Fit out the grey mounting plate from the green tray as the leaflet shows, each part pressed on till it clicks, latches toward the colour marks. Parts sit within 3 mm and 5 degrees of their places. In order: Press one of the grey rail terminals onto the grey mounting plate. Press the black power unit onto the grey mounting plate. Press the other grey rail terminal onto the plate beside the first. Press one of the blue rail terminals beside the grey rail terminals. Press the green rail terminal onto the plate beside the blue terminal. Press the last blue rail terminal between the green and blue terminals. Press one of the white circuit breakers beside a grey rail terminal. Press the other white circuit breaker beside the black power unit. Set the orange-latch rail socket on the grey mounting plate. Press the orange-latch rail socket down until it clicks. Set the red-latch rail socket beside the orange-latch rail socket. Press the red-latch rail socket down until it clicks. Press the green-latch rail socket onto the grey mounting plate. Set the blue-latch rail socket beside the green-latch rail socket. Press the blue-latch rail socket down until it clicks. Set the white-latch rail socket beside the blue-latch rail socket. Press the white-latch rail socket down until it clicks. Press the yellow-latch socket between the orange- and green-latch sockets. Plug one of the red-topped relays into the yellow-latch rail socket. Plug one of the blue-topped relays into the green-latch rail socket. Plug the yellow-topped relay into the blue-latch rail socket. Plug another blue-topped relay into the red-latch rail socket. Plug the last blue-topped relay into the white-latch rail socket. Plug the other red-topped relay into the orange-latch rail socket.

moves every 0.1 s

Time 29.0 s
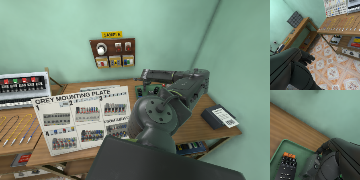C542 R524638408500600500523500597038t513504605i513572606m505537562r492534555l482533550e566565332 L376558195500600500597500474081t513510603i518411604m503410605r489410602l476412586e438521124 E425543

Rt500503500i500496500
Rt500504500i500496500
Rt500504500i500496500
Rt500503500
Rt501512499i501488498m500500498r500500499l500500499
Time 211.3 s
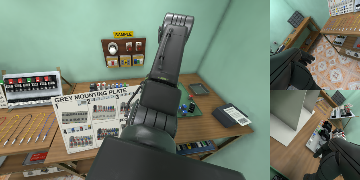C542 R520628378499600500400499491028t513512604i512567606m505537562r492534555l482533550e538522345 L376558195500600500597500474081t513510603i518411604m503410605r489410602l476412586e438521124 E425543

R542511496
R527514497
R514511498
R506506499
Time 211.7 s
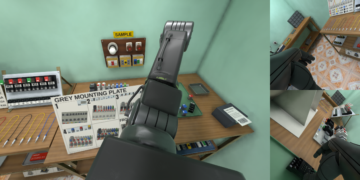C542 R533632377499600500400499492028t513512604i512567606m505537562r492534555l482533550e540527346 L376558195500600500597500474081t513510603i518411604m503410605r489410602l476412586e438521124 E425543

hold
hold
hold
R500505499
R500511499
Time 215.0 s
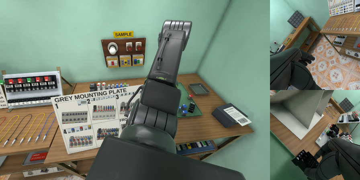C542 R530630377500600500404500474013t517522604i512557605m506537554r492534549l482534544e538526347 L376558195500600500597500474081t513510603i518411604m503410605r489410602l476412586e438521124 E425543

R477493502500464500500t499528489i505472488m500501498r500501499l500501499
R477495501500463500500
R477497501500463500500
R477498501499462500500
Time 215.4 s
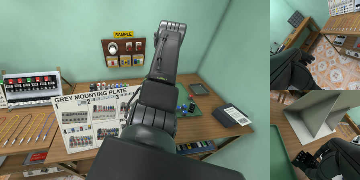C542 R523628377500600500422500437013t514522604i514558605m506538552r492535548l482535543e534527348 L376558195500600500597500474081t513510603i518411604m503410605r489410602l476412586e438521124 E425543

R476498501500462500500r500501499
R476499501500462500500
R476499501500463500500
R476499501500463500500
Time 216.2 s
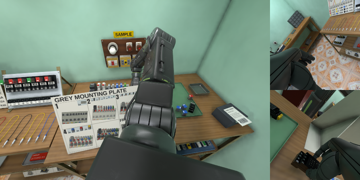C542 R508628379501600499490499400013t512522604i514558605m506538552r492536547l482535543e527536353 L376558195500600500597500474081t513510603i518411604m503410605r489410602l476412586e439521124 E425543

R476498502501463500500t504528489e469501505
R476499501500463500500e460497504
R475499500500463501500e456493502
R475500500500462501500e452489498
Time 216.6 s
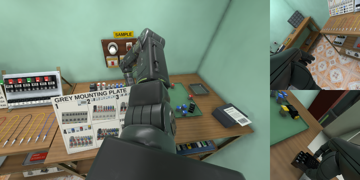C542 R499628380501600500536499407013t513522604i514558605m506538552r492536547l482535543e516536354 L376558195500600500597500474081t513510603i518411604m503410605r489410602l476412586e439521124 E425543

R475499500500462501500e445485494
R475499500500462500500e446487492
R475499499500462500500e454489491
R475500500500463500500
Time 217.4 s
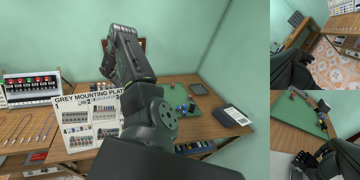C542 R483629381501600500594499465013t515522604i514557605m506538552r492536547l482535543e491530349 L376558195500600500597500474081t513510603i518411604m503410605r489410602l476412586e439521124 E425543

R477502501500464500500
R480503501500468501500
R484507500500474501500
R489511500500482501500
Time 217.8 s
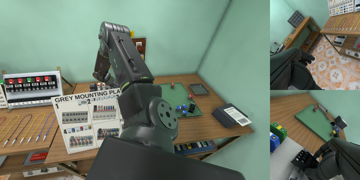C542 R476630382501600500600499502013t515522604i514557605m506538552r492536547l482535543e485528347 L377558195500600500597500474081t513510603i518411604m503410605r489410602l476412586e439521124 E425543

R494512500501489500500
R497509500
hold
Rt501528489
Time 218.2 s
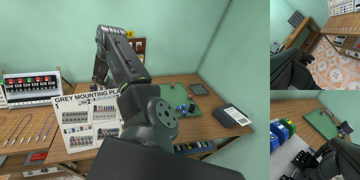C542 R475633382501600500599499512013t515522604i514557605m506538552r492536547l482535543e483530346 L377558195500600500597500474081t513510603i518411604m503410605r489410602l476412586e439521124 E425543

R501499499
hold
R501499499499499500500
R501499499497498499500
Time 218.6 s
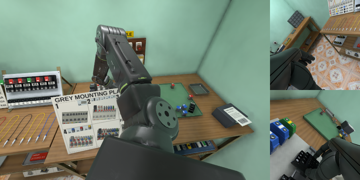C542 R474633382501600500599499512013t514522604i514558605m506538552r492536547l482535543e483530346 L377558195500600500597500474081t513510603i518411604m503410605r489410602l476412586e439521124 E425543

R500499499496496498500
R500499498495496498500
R500500499496496498500
R501502499
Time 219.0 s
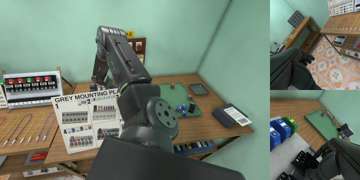C542 R474634381503600496599498516013t514522604i514558605m506538552r492536547l482535543e483531347 L377558195500600500597500474081t513510603i518411604m503410605r489410602l476412586e439521124 E425543

R501504499
R501505499
R501506499
R501506499
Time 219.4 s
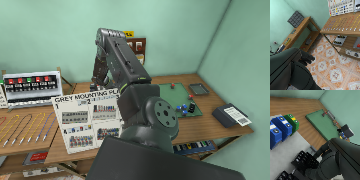C542 R474635381504600495598497517013t514522604i514558605m506538552r492536547l482535543e482533347 L377558195500600500597500474081t513510603i518411604m503410605r489410602l476412586e439521124 E425543

R501507499
R500506499
R501507499
R501508500
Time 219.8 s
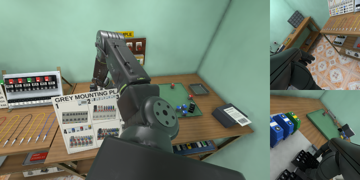C542 R474637382504600495598497517013t514522604i514557605m506538552r492536547l482535543e481534347 L377558195500600500597500474081t513510603i518411604m503410605r489410602l476412586e439521124 E425543

R501500500
hold
hold
hold
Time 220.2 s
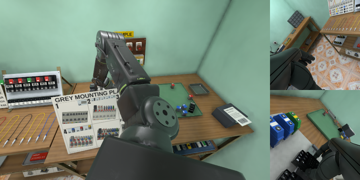C542 R474637382504600495598497517013t514522604i514557605m506538552r492536547l482535543e481534347 L376559195500600500597500474081t513510603i518411604m503410605r489410602l476412586e439521124 E425543

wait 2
R502499499t502526490i503473488
Rt501513496i501486496
R502498499t499500500i499500500
Rt500499500i500501500
R501496499t500499500i500502500
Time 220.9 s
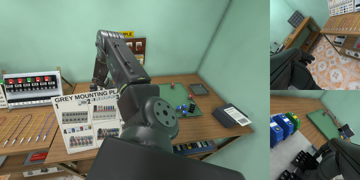C542 R474637381504600495598497517017t514519605i514559605m506538552r492536547l482535543e482534347 L377558195500600500597500474081t513510603i518411604m503410605r489410602l476412586e439521124 E425543

R501493499t500499500i500502500
R501490500t500498500i500503500
R501487501501501501500t499496500i500504500m500499504r500498502l500499503
R500486503503503502500i499503500m500499505r500498505
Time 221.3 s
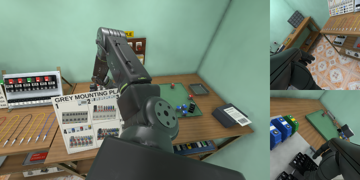C542 R474634382503600495599498517022t514516605i514562605m506537554r492534548l482534545e483532347 L377558195500600500597500474081t513510603i518411604m503410605r489410602l476412586e439521124 E425543

R500489505504504503500t499498500m500500505
R500494505505504503500m500500505l501498503
Rm500500505r500500502l501499503
Rl501499502
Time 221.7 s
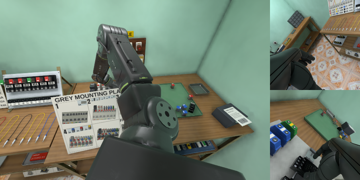C542 R474632383500600500599500513023t513514605i513563605m506537561r492534553l482532548e484530347 L376558195500600500597500474081t513510603i518411604m503410605r489410602l476412586e439521124 E425543

R501499500r500500502l500500501
R501499500r500500502l500500501
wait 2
Rt500505500i500495500r500500501l500500501
hold
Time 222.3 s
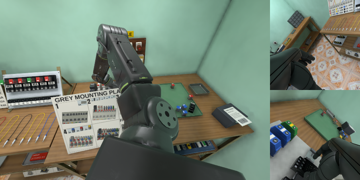C542 R474632384500600500599500513020t513517605i513561605m506537562r492533555l482532550e484530347 L377558195500600500597500474081t513510603i518411604m503410605r489410602l476412586e439521124 E425543

Rt499505500i500495500
Rt499505500i500495500
Ri500495500
Rt500505500i500495500
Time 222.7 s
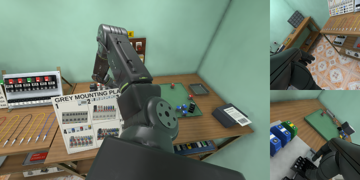C542 R474632384500600500599500513012t512522605i513555605m506537562r492533556l482532550e484530347 L377558195500600500597500474081t513510603i518411604m503410605r489410602l476412586e439521124 E425543

Rt500505500i500495500
Rt500505500i500494500
Rt500505500i501494500
Rt500505500i501494500
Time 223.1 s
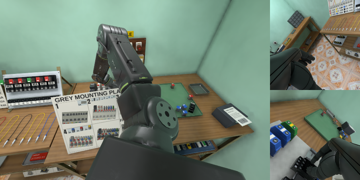C542 R474632384500600500599500513002t513528605i513548606m506537562r492533556l482532550e484530347 L377558195500600500597500474081t513510603i518411604m503410605r489410602l476412586e439521124 E425543

Rt500505500i501494500
Rt500505500i501495500
Rt500505500i500496499
Rt500505500
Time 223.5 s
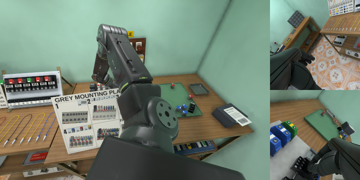C542 R474632384500600500599500513000t513533605i514543605m506537562r492533556l482532550e484530347 L377558195500600500597500474081t513510603i518411604m503410605r489410602l476412586e439521124 E425543

Rt500504498i500495498r500500499
R501500498t501509496i502490496m500500498r500500498l501501498
R501501497t500505498i501494498m500500497r500500497l501500498
R501502496l501500498
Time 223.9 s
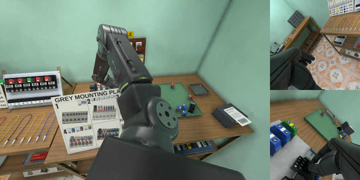C542 R474632383500600500599500513000t512534604i514542605m506537560r492534554l483533549e484530347 L377558195500600500597500474081t513510603i518411604m503410605r489410602l476412586e439521124 E425543

R501503496m500500497r500500498l500500498
R501504497r500501498
R501505499
R501506499t501504498l500501499
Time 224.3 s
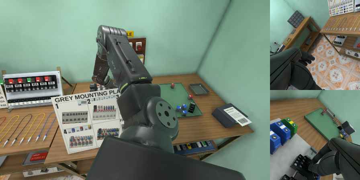C542 R474634383500600500599500513000t512534605i514542605m506537557r492534551l482533547e483530347 L377558195500600500597500474081t513510603i518411604m503410605r489410602l476412586e439521124 E425543

R501507500
R500509499t501506498i501494498
R500511500t501510497i501491497m500500498r500501498l500501499
R500513500l500500498
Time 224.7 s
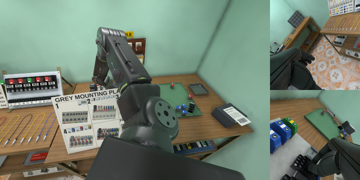C542 R474635383500600501599500513000t512534604i514541605m506537556r492535550l482534546e482532348 L376559195500600500597500474081t513510603i518411604m503410605r489410602l476412586e439521125 E425543

R501513500m500500498r500500498l500500498
R501500500i501492497m500500498r499501498l500501498
Rl500501499
R501500501i502491497
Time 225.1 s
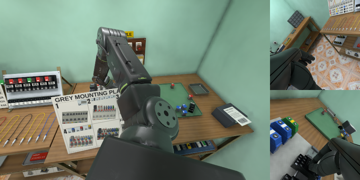C542 R474635383500600500599500513000t512535604i514542605m506537554r491536548l482535544e483532348 L376559195500600500597500474081t513510603i518411604m503410605r489410602l476412586e439521124 E425543

hold
hold
Rt503509497i501491496
R501498499t502508498i500492497
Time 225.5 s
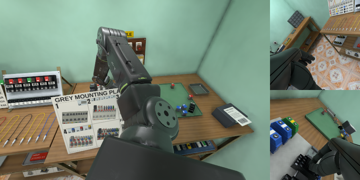C542 R474635383500600500599500513000t512535604i515542605m506537554r491536548l482535544e483532347 L376558195500600500597500474081t513510603i518411604m503410605r489410602l476412586e439521124 E425543

R501493499t501498500i499502500m500500502r500499502l501499502
R505488498500501500500t501484501i498519502m500499506r500499503l500499503
R515484496500502500500t501478500i499524501m499499508r500498506l501498505
R527484494500504500500t500481500r500499503l500499502
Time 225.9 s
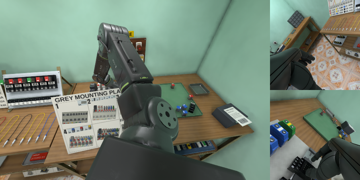C542 R476631382500600500599500512016t513519605i513559608m505536561r491534552l482533548e485529347 L377558195500600500597500474081t513510603i518411604m503410605r489410602l476412586e439521124 E425543

R542486492500506500500i499515498l500500501
R553490490500508500500i499506498r500500502l500500501
R562493489500509500500
R568496487500510500500i500499499l501499502e529482500
